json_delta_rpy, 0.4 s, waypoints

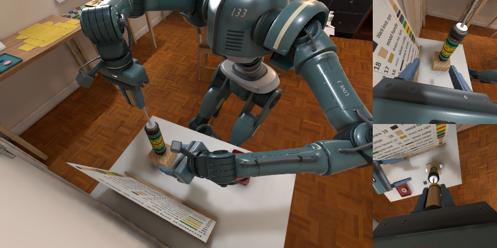R 505 58 376, 0 -1 -100, 39 -92 1, 30. L 498 189 221, 27 -75 -61, -94 -34 0, 74. Base. Camera 580 454 728, -31 -53 -79, -80 59 -8

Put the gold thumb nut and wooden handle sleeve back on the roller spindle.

{"right": {"position": {"x": 1.8, "y": 9.5, "z": -1.6}, "rotation": {"roll": 0.1, "pitch": 0.1, "yaw": 2.6}, "grip": 0.20}, "left": {"position": {"x": -0.1, "y": 0.0, "z": 0.0}}, "base": {"forward": -0.1, "left": -0.1, "turn_left": 0.0}}
